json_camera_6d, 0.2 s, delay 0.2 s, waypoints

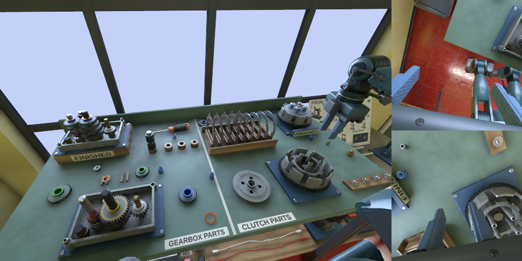R 446 3 561, -1 79 62, -3 62 -79, 36. L -445 137 182, 0 79 61, 94 -21 27, 110. Base. Head -20 38. Camera 490, 0 -79 -61
{"right": {"position": [0.446, 0.003, 0.561], "rotation": [1.000, 0.025, -0.015, -0.027, 0.618, -0.786], "gripper": 0.036}, "left": {"position": [-0.445, 0.137, 0.182], "rotation": [-0.343, -0.570, 0.747, 0.939, -0.211, 0.270], "gripper": 0.110}, "base": [0.000, 0.000, 0.000], "head": [-0.350, 0.659]}

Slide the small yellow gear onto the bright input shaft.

{"right": {"position": [0.496, -0.006, 0.576], "rotation": [0.999, 0.024, -0.037, -0.044, 0.618, -0.785], "gripper": 0.036}, "left": {"position": [-0.444, 0.136, 0.182], "rotation": [-0.343, -0.574, 0.743, 0.939, -0.211, 0.271], "gripper": 0.110}, "base": [0.000, 0.000, 0.000], "head": [-0.341, 0.657]}
